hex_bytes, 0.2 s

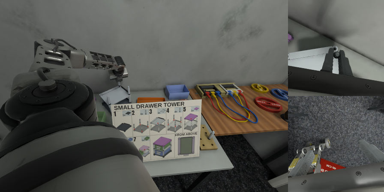R 504 239 -261, 0 100 0, 56 0 -83, 110. L -176 429 681, -20 82 53, 94 0 34, 13. Base. Head 56 40. Camera 592, 0 64 77, 100 0 0

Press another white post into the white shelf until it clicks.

80080080080080080000089080188A800800800FFF800800800800800
